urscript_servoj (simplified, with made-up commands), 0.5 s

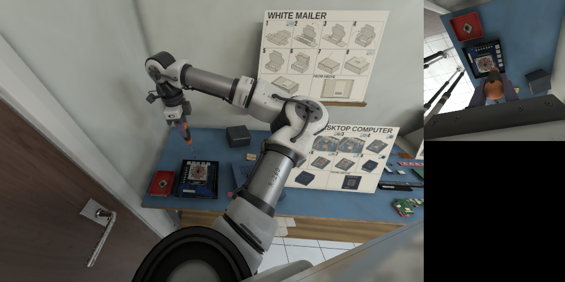R joints 60 108 -74 110 -70 106 -17, 666 -39 271, -4 -13 -99, 94 -33 1, 31. Torso joints 677. Base. Head -16 45. Camera 248 -23 621, 68 -20 -71, -28 -96 0
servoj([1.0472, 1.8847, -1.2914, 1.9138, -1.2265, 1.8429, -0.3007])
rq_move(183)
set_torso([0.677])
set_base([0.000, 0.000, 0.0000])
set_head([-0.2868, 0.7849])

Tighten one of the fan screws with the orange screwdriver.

servoj([1.1525, 1.8545, -1.2126, 2.0666, -1.2237, 1.7791, -1.1155])
rq_move(205)
set_head([-0.2855, 0.7848])
